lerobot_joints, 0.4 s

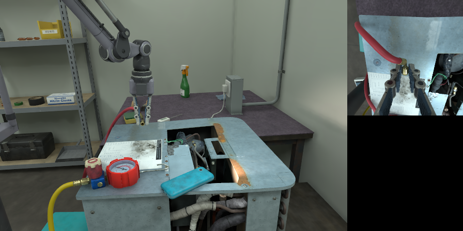R joints -45 42 139 5 91 133, 330 363 58, -8 4 -100, 100 5 -7, 15. Camera 418 -401 332, 2 94 -33, 100 -4 -5
{"j1.pos": -45.4, "j2.pos": 41.7, "j3.pos": 139.4, "j4.pos": 4.9, "j5.pos": 91.3, "j6.pos": 132.6, "grip.pos": 14}

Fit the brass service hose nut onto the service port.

{"j1.pos": -32.7, "j2.pos": 51.9, "j3.pos": 129.4, "j4.pos": 13.5, "j5.pos": 96.3, "j6.pos": 121.0, "grip.pos": 10}
